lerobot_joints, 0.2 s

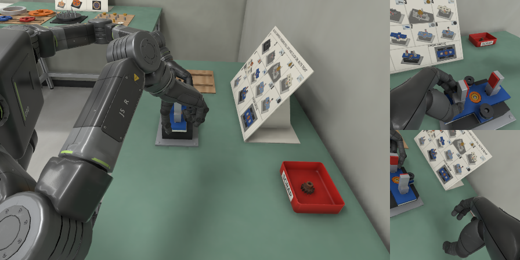R joints 96 56 -61 117 76 -88 41, 482 -209 187, 0 0 -100, 96 28 0, 56, tips 15 12 125, 24 82 125, 6 82 125, -10 40 66, -21 39 59. L joints 87 48 -79 105 82 -46 55, 531 63 90, -15 -57 -80, -96 26 0, 16, tips 15 -29 124, 24 -60 125, 5 -60 126, -10 -43 56, -22 -42 51. Torso joints 213. Base. Camera 378 -688 557, 22 76 -62, 97 -24 4
{"right_j1.pos": 95.7, "right_j2.pos": 56.4, "right_j3.pos": -61.3, "right_j4.pos": 116.5, "right_j5.pos": 76.5, "right_j6.pos": -87.6, "right_j7.pos": 41.5, "right_grip.pos": 58, "right_thumb_x.pos": 14.7, "right_thumb_y.pos": 11.5, "right_thumb_z.pos": 124.6, "right_index_x.pos": 23.9, "right_index_y.pos": 82.2, "right_index_z.pos": 125.3, "right_middle_x.pos": 5.9, "right_middle_y.pos": 81.8, "right_middle_z.pos": 125.1, "right_ring_x.pos": -10.0, "right_ring_y.pos": 40.3, "right_ring_z.pos": 65.7, "right_little_x.pos": -21.2, "right_little_y.pos": 39.4, "right_little_z.pos": 59.2, "left_j1.pos": 87.2, "left_j2.pos": 47.8, "left_j3.pos": -78.6, "left_j4.pos": 104.9, "left_j5.pos": 81.6, "left_j6.pos": -45.5, "left_j7.pos": 54.5, "left_grip.pos": 17, "left_thumb_x.pos": 15.3, "left_thumb_y.pos": -29.4, "left_thumb_z.pos": 124.0, "left_index_x.pos": 23.9, "left_index_y.pos": -60.4, "left_index_z.pos": 125.1, "left_middle_x.pos": 4.5, "left_middle_y.pos": -60.3, "left_middle_z.pos": 125.6, "left_ring_x.pos": -10.4, "left_ring_y.pos": -43.0, "left_ring_z.pos": 55.8, "left_little_x.pos": -22.1, "left_little_y.pos": -42.2, "left_little_z.pos": 50.7, "t1.pos": 212.8, "forward.pos": 0.0, "left.pos": 0.0, "turn_left.pos": 0.0}

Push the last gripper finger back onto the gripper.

{"right_j1.pos": 95.6, "right_j2.pos": 56.5, "right_j3.pos": -61.3, "right_j4.pos": 116.7, "right_j5.pos": 76.4, "right_j6.pos": -87.5, "right_j7.pos": 41.6, "right_grip.pos": 58, "right_thumb_x.pos": 14.6, "right_thumb_y.pos": 11.5, "right_thumb_z.pos": 124.5, "right_index_x.pos": 23.8, "right_index_y.pos": 82.6, "right_index_z.pos": 125.2, "right_middle_x.pos": 5.8, "right_middle_y.pos": 81.9, "right_middle_z.pos": 125.1, "right_ring_x.pos": -10.0, "right_ring_y.pos": 40.2, "right_ring_z.pos": 65.7, "right_little_x.pos": -20.9, "right_little_y.pos": 39.5, "right_little_z.pos": 59.3, "left_j1.pos": 87.4, "left_j2.pos": 47.9, "left_j3.pos": -78.4, "left_j4.pos": 105.0, "left_j5.pos": 81.8, "left_j6.pos": -45.6, "left_j7.pos": 54.5, "left_grip.pos": 1, "left_thumb_x.pos": 17.1, "left_thumb_y.pos": -44.9, "left_thumb_z.pos": 119.0, "left_index_x.pos": 22.5, "left_index_y.pos": -52.4, "left_index_z.pos": 122.6, "left_middle_x.pos": 5.4, "left_middle_y.pos": -52.3, "left_middle_z.pos": 121.6, "left_ring_x.pos": -10.8, "left_ring_y.pos": -42.5, "left_ring_z.pos": 55.7, "left_little_x.pos": -21.6, "left_little_y.pos": -41.7, "left_little_z.pos": 50.8, "t1.pos": 213.2, "forward.pos": -0.2, "left.pos": -0.1, "turn_left.pos": 0.0}
